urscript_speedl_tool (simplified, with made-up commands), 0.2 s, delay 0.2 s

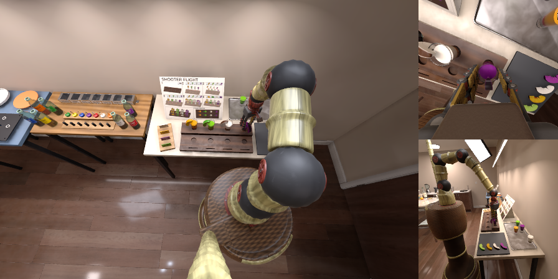R 243 907 552, 0 100 1, 92 0 39, 48. Camera 1034, 0 90 44, 100 0 0

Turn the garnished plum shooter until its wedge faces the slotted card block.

speedl(in_tool([0.001, -0.003, 0.000, 0.03, 0.03, 1.82]), a=5)
rq_move(180)
